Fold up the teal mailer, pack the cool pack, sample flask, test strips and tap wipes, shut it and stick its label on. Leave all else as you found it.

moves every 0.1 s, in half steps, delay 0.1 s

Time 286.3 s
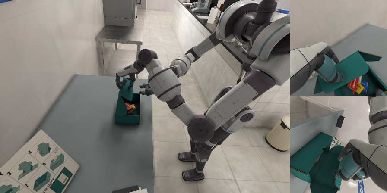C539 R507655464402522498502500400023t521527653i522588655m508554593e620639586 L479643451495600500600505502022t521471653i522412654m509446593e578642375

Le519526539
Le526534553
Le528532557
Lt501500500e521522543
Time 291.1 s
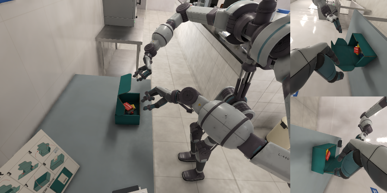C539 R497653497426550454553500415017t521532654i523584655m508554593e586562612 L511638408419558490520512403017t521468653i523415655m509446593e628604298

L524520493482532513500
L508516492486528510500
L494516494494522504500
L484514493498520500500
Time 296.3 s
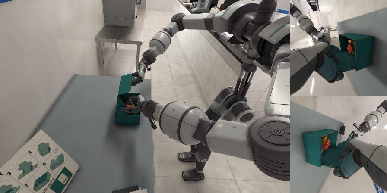C539 R481655481414545476529503404017t521532654i523584655m508554593e578579603 L482655421413546520475496403018t521469653i523415655m509446593e586576306

R507500484498520502500 L508500514504480504500t500499500e550598506
R507498480496522502500t500500499e516556491 L507500516504478502500
R505498476496526502500e515564482 L503496522504474502500e537598523
R505500474496528502500e517576475 L503502528504470502500e535604533
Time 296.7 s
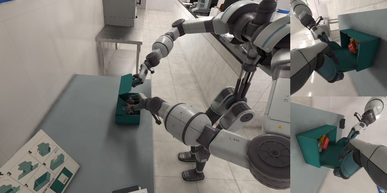C539 R482655478411545488514502401018t521531653i523584655m508554593e581590602 L483655423411545509489498401018t521469654i523415655m509446593e594594307

R503500482496522502500e517560481 L501500518504478502500t500498499e525574529
Rt500502500e510530490 L502498508502490502500e516536515
Lt500497499e508512504
R502502498500500500500t500503500
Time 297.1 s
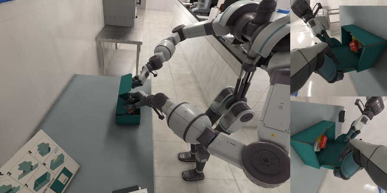C539 R482654476410544498502500400019t521530653i523584655m508554593e584600599 L483655425410545498502500400018t521469653i523415655m509446593e598607311

hold
Lt500498500
hold
hold
Rt501501500i500498500 Lt500499500i500503499
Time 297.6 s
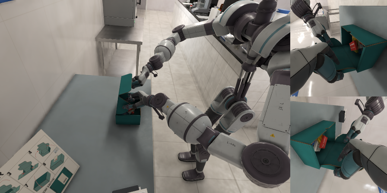C539 R483655476410544498502500400018t521531653i523584655m508554593e584600598 L483655426410544498502500400018t521469653i523415655m509446593e599608312

Ri500494500 Lt500501500i501507500
Rt501500500
Ri501494500 Li500505500
Ri501494500 Li500506500
Ri501494500 Li500506500
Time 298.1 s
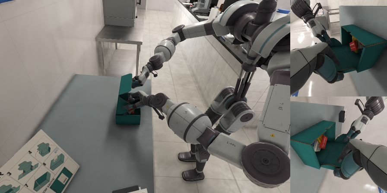C539 R483655476410544498502500400015t521530653i523578655m508554593e584600598 L483655426410544498502500400016t521471653i523422655m509446593e599608312

Ri500494500 Li501506500
Ri500494500 Li501507500
Ri501494500 Li501506500
Rt501504499i501495499 Lt501498500i501505500
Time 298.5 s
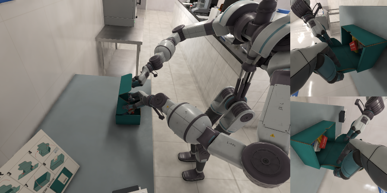C539 R483655476410544498502500400012t521530653i524570656m508554593e584600598 L483655426410544498502500400013t521471653i524429656m509446593e599608312

Rt501515497i502488495m500500498 Lt501490499i501507497m500500499
Rt503527493i504478490m500499496 Lt502478495i503518492m500500496
Rt504534488i506472484 Lt503467489i505526485
Ri505478487m500500496 Lt503470489i505523487m500500496
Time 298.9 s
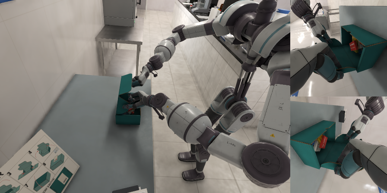C539 R483655476410544498502500400000t522540652i526558652m508554591e584600598 L483655426410544498502500400000t522463652i526442652m509446591e599608312

Rt503529489i505476487m500500496 Lt503471489i505523487m500500496
Rm500500496 Li505524487m500500496
Rm501500496 Lm500500496
Rm501500496 Lt503471489m500500496
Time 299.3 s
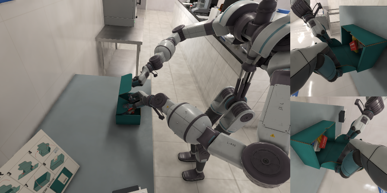C539 R483655476410544498502500400000t522541652i526558652m508554586e584600599 L483655426410544498502500400000t522460652i526443651m509446586e599608312

hold
Rm500501497 L502502502m500500496
R510510494500498506500 L510510508500498506500
R520520489500498514500 L520518515500498514500
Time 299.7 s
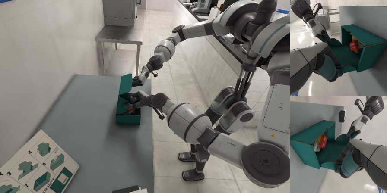C539 R483655476410544498502500400000t522541652i526557652m509554581e584600599 L483655426410544498502500400000t522460652i527444651m509446581e599608312

R528528487501500518500i505476486m500501498 L527528517499500518500m500498499
R528528491501500520500 L528528515499500522500
R526532493499500522500 L526532509499500522500
R526538497499500522500 L526538505499500522500
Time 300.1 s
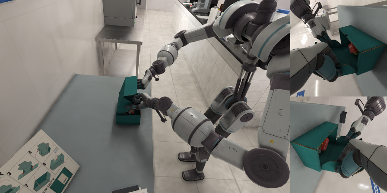C539 R487659474406534497503500400000t522541652i526558652m509556579e592612597 L488659428406534498502500400000t522460652i526443652m509444579e608621316

R522540497499500522500 L522540505499500520500
R520540499499500520500 L520540505499500520500
R516540499499500516500 L516542503497500518500
R514540498500500512500 L514542502498500514500
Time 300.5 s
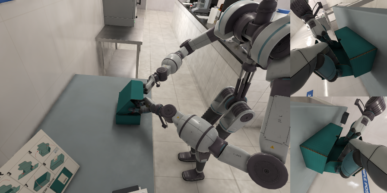C539 R491665474402520497503500400000t522541652i526558652m509556578e608629592 L492665429402520498502500400000t522460652i526443652m509444579e624636324

R508526498502500508500 L508528500
R504516498502500504500
hold
R500504498 L500504502500500500500
